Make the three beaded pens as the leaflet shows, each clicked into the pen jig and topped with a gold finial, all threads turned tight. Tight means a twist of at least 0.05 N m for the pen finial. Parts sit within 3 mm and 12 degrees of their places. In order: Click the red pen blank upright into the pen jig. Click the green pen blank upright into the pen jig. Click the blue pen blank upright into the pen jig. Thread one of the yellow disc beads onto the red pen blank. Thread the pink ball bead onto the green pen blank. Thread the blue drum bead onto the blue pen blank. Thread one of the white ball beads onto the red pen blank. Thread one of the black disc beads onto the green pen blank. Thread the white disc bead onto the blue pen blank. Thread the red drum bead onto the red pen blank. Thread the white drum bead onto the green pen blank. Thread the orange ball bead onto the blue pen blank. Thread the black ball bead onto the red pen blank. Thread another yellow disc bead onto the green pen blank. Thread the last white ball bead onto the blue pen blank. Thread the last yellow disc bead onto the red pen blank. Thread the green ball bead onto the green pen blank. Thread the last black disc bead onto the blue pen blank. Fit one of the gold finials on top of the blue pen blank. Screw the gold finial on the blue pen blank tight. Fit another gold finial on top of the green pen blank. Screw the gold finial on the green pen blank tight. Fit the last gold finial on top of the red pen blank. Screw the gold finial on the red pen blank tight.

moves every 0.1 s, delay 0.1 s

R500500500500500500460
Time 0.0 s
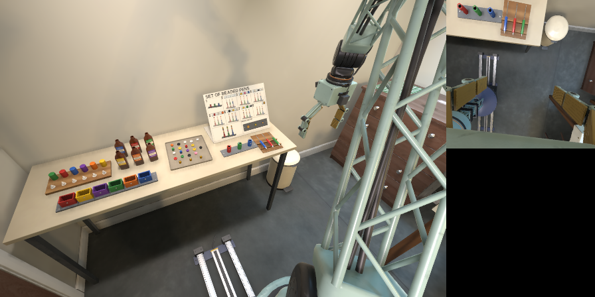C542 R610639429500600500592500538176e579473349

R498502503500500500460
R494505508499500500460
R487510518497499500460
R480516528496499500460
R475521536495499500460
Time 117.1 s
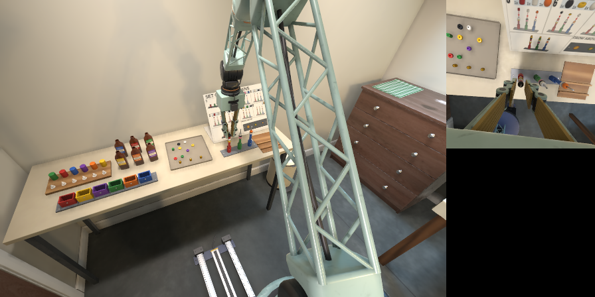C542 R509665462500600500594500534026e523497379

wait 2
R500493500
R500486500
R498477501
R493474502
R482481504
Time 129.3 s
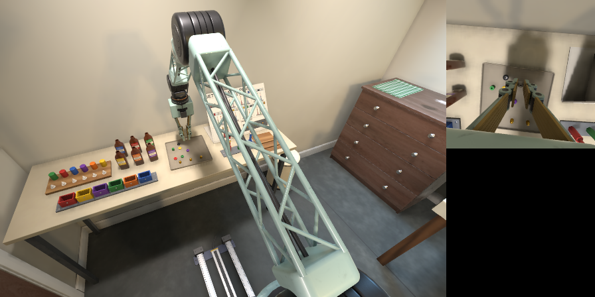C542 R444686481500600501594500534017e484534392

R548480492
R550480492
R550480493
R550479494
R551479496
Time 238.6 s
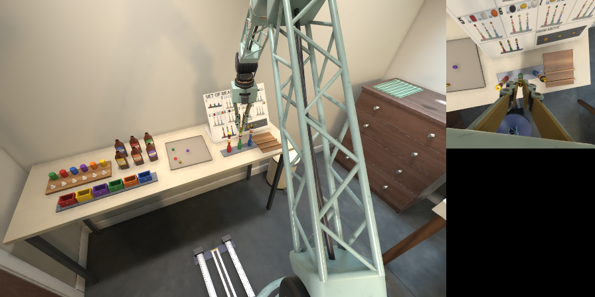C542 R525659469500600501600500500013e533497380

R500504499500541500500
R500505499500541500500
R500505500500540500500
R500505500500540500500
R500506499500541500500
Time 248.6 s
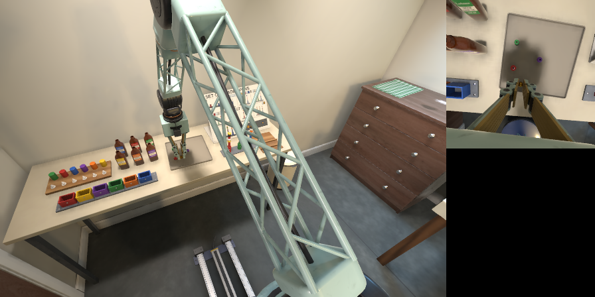C542 R444684441500600501593500536013e479510374

R543474514499492499500
R544474514499492499500
R543474515500492499500
R544474515500492499500
R544473515500492499500
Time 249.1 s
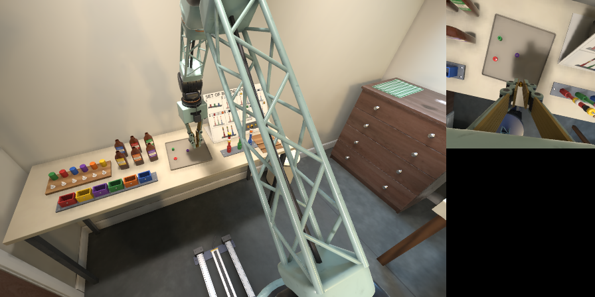C542 R467670448499600500587501550013e496499373

R544474515500492498500
R544474515500492498500
R544475515500492498500
R545479516500492499500
R545484515499492499500
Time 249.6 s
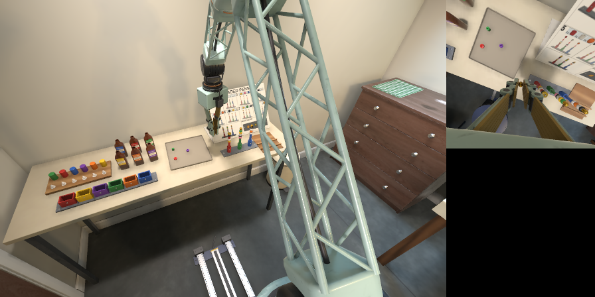C542 R491656456499600501578500563013e512492372

R540491514500493499500
R533495511500495499500
R522499508500496498500
R513501505
R506501502
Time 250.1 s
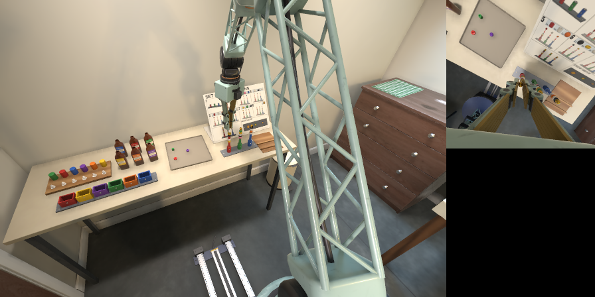C542 R508652462499600499571501571013e524491373

hold
hold
hold
hold
R500505500
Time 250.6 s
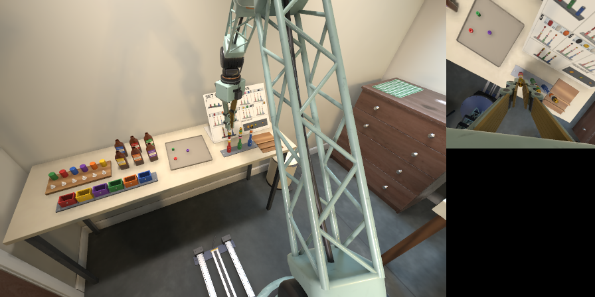C542 R509652462500600500571500571013e524491374

R500510499
R500513500
R500511500
R500509500
R500507500501499500500
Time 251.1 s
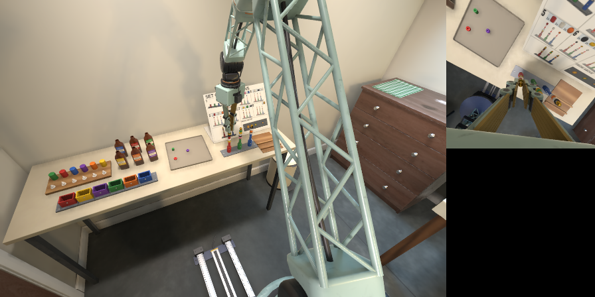C542 R509657462500600499571500571013e524493376

R500506500
R500505500500503500500
R500504500500515500500
R500504500500529500500
R500504499500537500500
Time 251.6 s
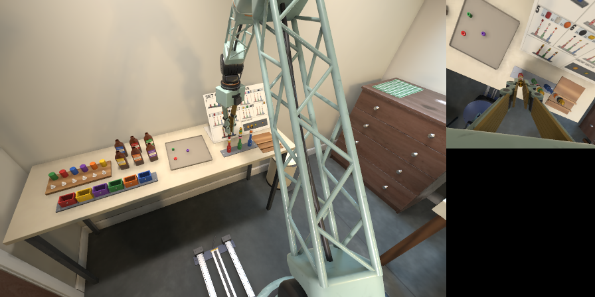C542 R509659462500600500580500560013e523494377

R500504500500540500500
R500504500500541500500
R500504500500541500500
R500504500500541501500
R500504500500541501500
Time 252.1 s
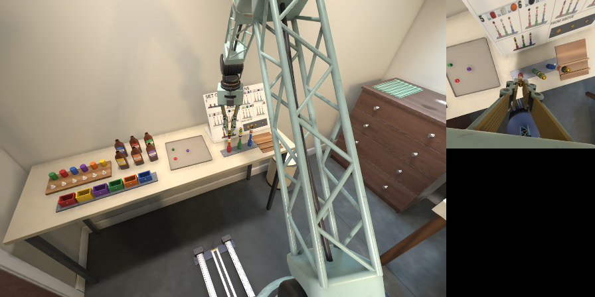C542 R509659462500600500599500489013e523494376

R500504499500542500500
R500504499500542500500
R500504500500541500500
R500504500499541500500
R500504500499542500500
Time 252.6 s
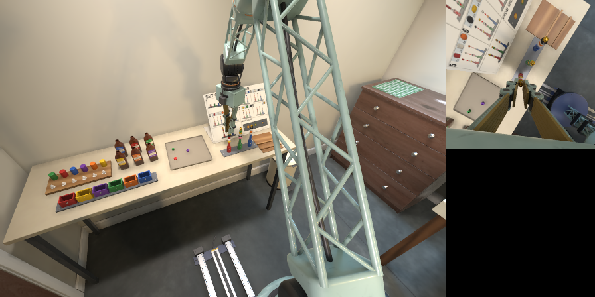C542 R509659462500600501569501428013e524494376

R500504500500542500500
R500504499500541500500
R500504499500541500500
R500504500500541500500
R500504500500541500500
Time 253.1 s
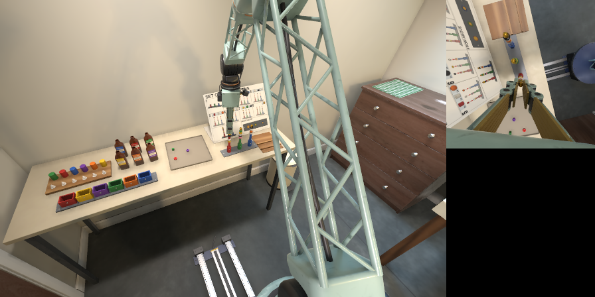C542 R509659462500600501492501400013e523494376

R500504499500541500500
R500504499500541501500
R500504500500542501500
R500504500499541500500
R500504499499535500500
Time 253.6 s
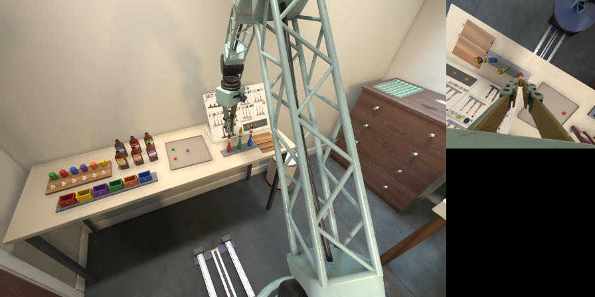C542 R509659462500600501425500434013e524494376

R500504499500527500500
R500504499500516500500
hold
hold
hold
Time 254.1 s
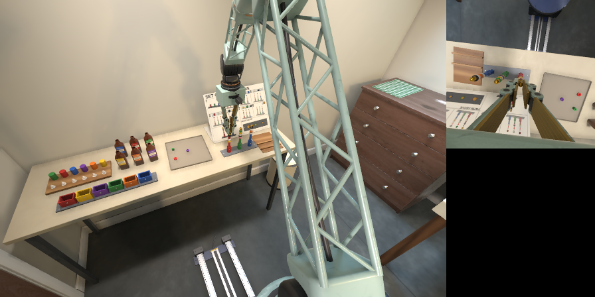C542 R509659462500600501407500462013e524494376

R500500500500500500500
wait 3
R500500500500500500510
R500500500500500500509
hold
hold
R500500500500494500500
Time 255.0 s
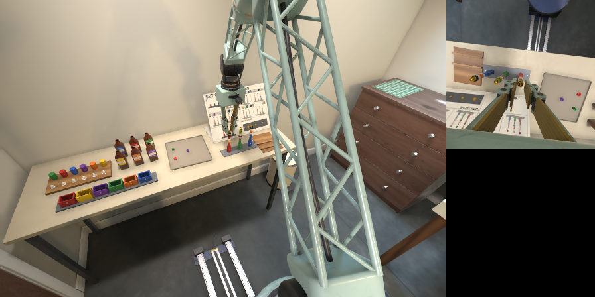C542 R509659462500600501407500462022e524494376

R500500500499479500500
R500500500499467500500
R500500500500461500500
R500500500500459500500
R500500500500459500500
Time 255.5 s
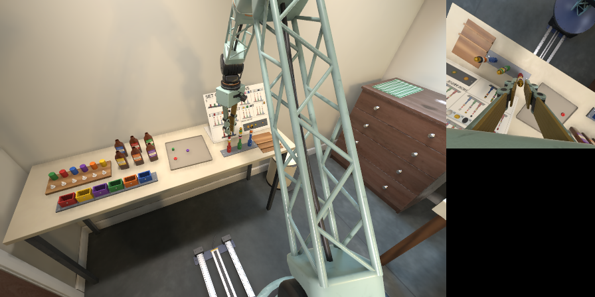C542 R509659462500600500431500427022e524494376

R500500500500460500500
R500500500500460500500
R500500500500460500500
R500501500500460500500
R500500500500459500500
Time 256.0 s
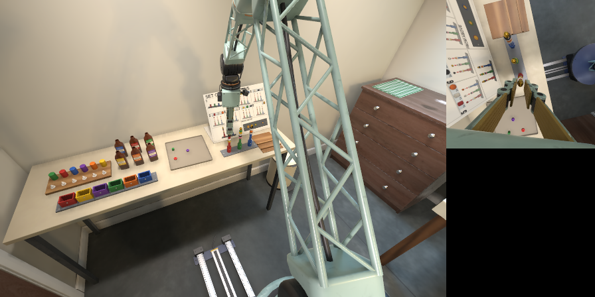C542 R509659462500600500508500400022e524494376

R500500500500459500500
R500500500500460500500
R500500500500460500500
R500500500500460500500
R500500500500460500500
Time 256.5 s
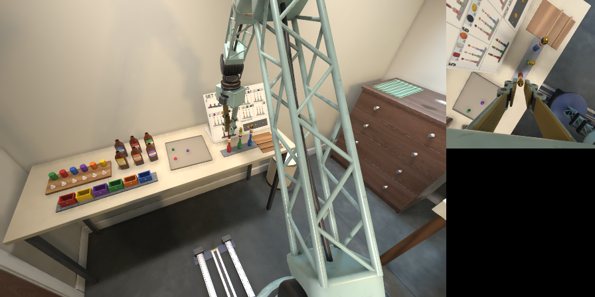C542 R509659462500600500575500434022e524494376

R500500500500460500500
R500500500500459500500
R500500500500459500500
R500500500500460500500
R500500500500460500500
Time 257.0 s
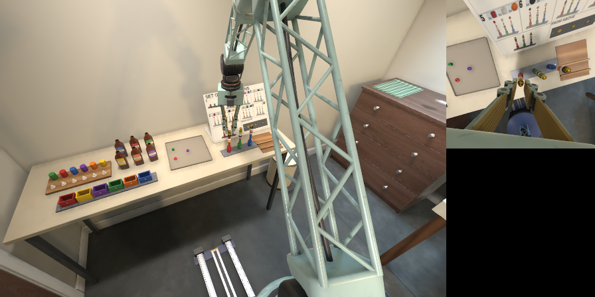C542 R509659462500600500600500497022e524494376

R500500500500460500500
R500500500500460500500
R500500500500460500500
R500500500500459500500
R500500500500459500500
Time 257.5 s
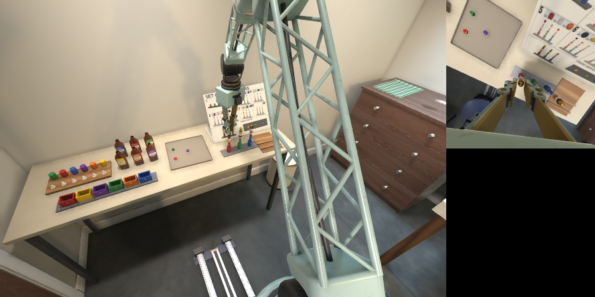C542 R509659462500600500569500572022e524494376

R500500500500460500500
R500500500500460500500
R500500500500460500500
R500500500500460500500
R500500500501460500500
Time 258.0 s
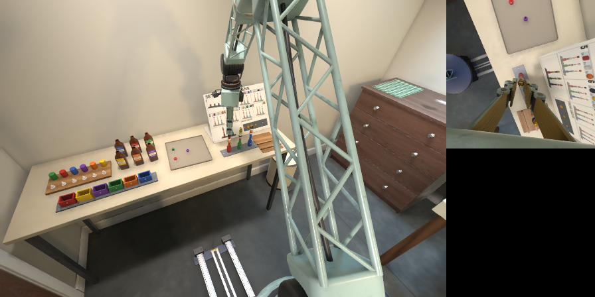C542 R509659462500600500500500600022e524494376

R500500500501459500500
R500500500500459500500
R500500500500460500500
R500500500500460500500
R500500500500460500500
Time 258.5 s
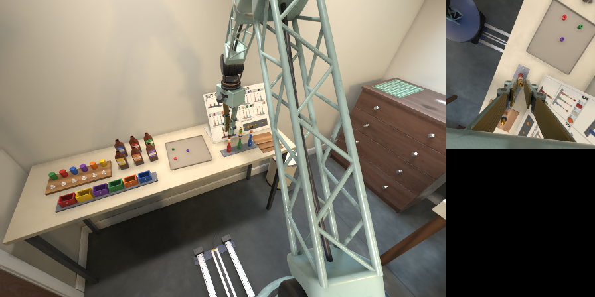C542 R509659462500600500430500572022e524494376

R500500500500460500500
R500500500500461500500
R500500500500466500500
R500500500500474500486
R500500500500487500500
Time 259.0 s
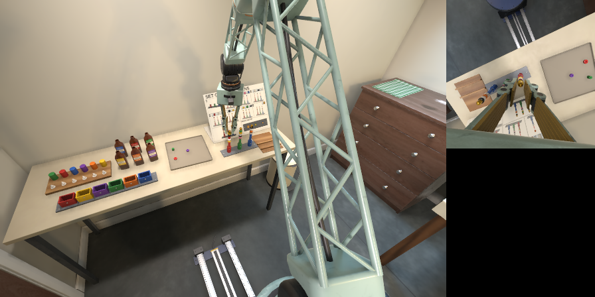C542 R509659462500600500401500510022e524494376

hold
R500500501500500500500
R500501500
R500503500500500500495
R500504500500505500500
R500505500500519500500
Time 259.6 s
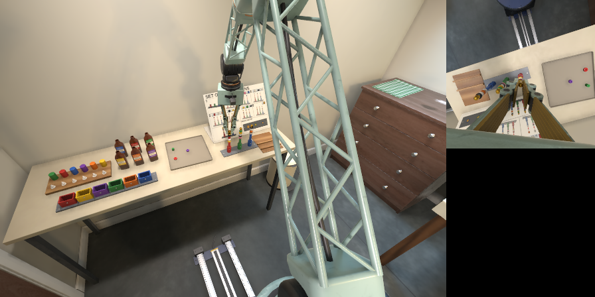C542 R509659462500600500400500503012e524494377

R500505500500533500500
R500505500500540500500
R500505500500541500500
R500505500500541500500
R500505500500541500500
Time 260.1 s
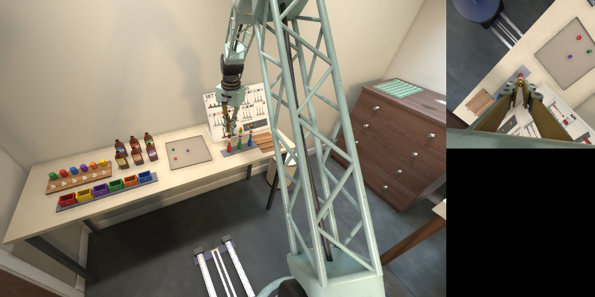C542 R509659462500600500417500556012e524494377

R500505500500541500500
R500505500500541500500
R500505500500541500500
R500505500499541500500
R501505499499541500500
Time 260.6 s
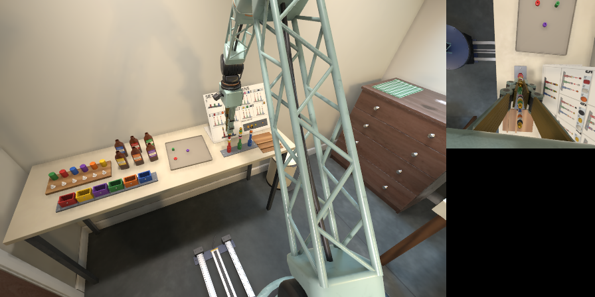C542 R509659462500600500472499596012e524494376

R501505499500541500500
R500505499500542500500
R500505499499541500500
R500505499499541500500
R501505499500542500500
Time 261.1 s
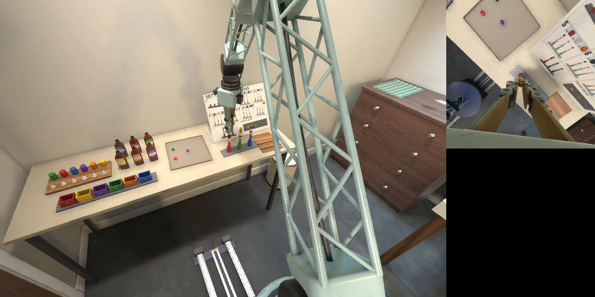C542 R509659462500600500552500585012e524494377

R500505499500542500500
R500505499499541500500
R500505499499541500500
R500505499499541500500
R500505499500541500500
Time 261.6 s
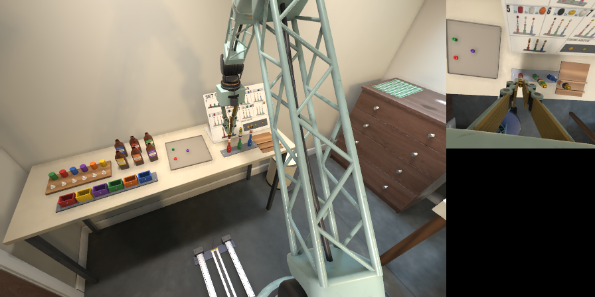C542 R509659462500600500597500525012e524494377

R500504499500541500500
R500504499500542500500
R500504499499541500500
R500504499499541501500
R500504499500541501500
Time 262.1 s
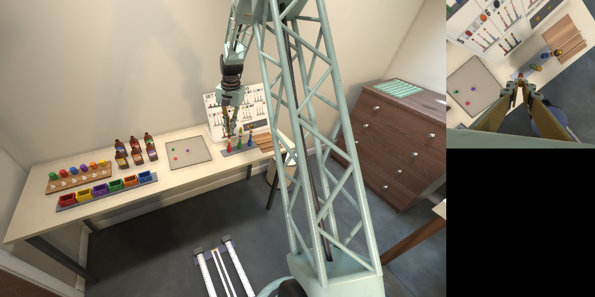C542 R509659462500600501591500457012e523494377

R500504499500542500500
R499504499500542500500
R499504499499541500500
R499504499500541500500
R499504499500541500500
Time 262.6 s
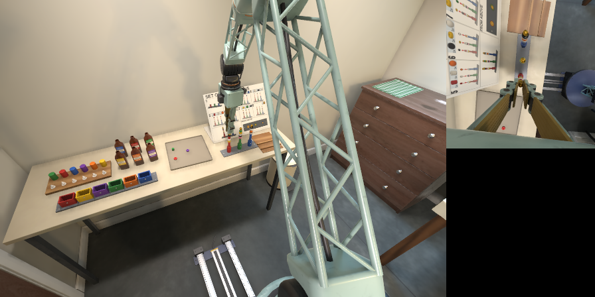C542 R509659462500600500529500404012e523494377

R499504499500541500500
R500504500500541501500
R500504500500541501500
R499504500500541501500
R499504499500541500500
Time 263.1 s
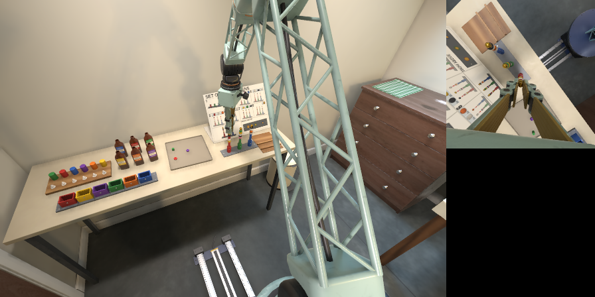C542 R509659462500600500455500411012e524494377

R499504500500540500500
R499504500500536500500
R500504500499528500500
R500504500499516500500
hold
